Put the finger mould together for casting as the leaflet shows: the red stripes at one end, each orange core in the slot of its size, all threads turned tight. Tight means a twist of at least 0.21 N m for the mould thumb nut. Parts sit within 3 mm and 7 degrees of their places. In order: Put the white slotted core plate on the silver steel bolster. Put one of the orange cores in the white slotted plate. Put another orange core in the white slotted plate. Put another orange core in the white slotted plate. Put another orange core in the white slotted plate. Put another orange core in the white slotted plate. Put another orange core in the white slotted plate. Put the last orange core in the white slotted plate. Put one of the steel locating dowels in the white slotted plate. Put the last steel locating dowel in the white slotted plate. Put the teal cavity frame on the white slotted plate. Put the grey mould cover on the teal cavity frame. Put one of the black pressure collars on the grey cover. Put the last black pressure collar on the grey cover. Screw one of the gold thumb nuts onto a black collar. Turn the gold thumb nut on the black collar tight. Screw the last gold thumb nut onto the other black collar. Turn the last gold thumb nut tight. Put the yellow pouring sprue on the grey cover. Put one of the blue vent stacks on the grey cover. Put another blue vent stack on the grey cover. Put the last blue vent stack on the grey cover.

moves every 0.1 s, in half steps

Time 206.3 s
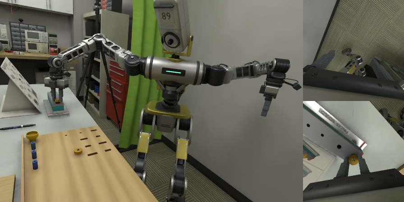C517 R374589486500600500599500484027e418503534 L639560445500600500441500419110e652519515

R499500498500608500500
R499500498500608500500e499484488
R499500498500608500500
R499500498500606500500
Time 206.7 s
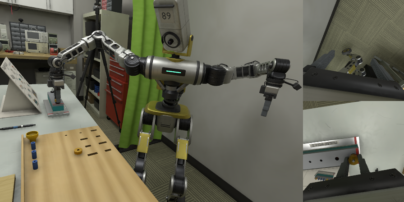C517 R374589486500600500558500419027e418499531 L639560445500600500441500419110e652518515

R499500498500600500500
R499500498500582500500e499488490
R499500498500558500500
R499500498500538500500
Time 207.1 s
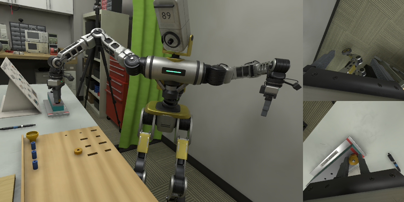C517 R374589486500600500509500400027e418496529 L639560445500600500441500419110e652518515

R499500498500524500500
R499500498500520500500
R499500498500520500500
R499500498500520500500
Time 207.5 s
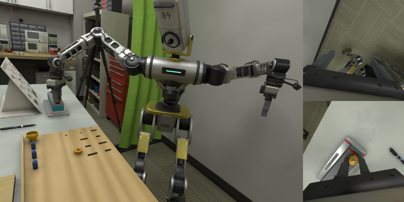C517 R374589486500600500495500400027e418495528 L639560445500600500441500419110e652518515

R499500498500522500500
R499500498500536500500
R499500498500542500500
R499500498500528500500
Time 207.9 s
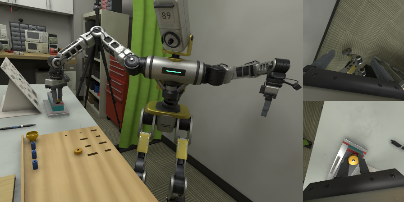C517 R374589486500600501474501403027e418494526 L639560445500600500441500419110e652518515

hold
R499500498500506500500
R500500500500500500500
hold
R500500500500498500500
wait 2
R500500500500500500512
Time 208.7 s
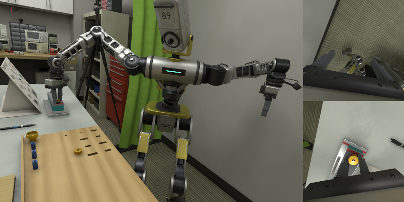C517 R374589486500600501473501404027e418493526 L639560445500600500441500419110e652518515

hold
hold
hold
R500490500500498500500
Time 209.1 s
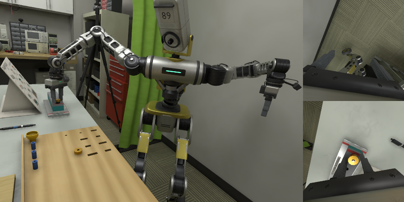C517 R374589486500600501473501404039e418493526 L639560445500600500441500419110e652518515

R501474498
R511464482500494500500
R531466458500484500500
R548476434500474500506
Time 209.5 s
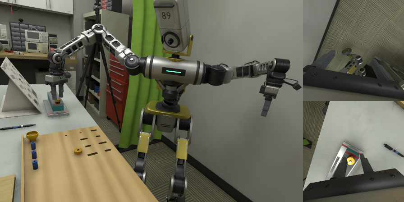C517 R378582479500600500481500402043e419491526 L639560445500600500441500419110e652518515

R558492421500468500500
R563508415499466498500
R564516413499466498500e472520469
R562518413500468500500e468526461
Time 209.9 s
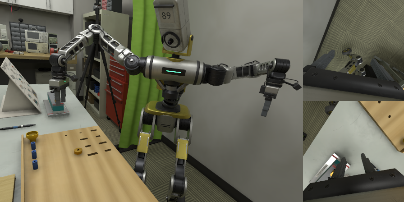C517 R391583461500600501506501400045e416492520 L639560445500600500441500419110e652518515

R563516415500468500500e465534458
R563516415499466498500
R562518413498466499500
R563518415498468501500
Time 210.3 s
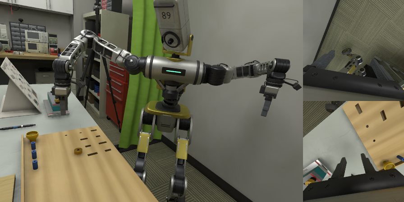C517 R405587443500600501530500405045e408501510 L639560445500600500441500419110e652518515

R563516415500468500500
R561516416500466500500
R558518419498468499500
R556518421498470499500e498660428
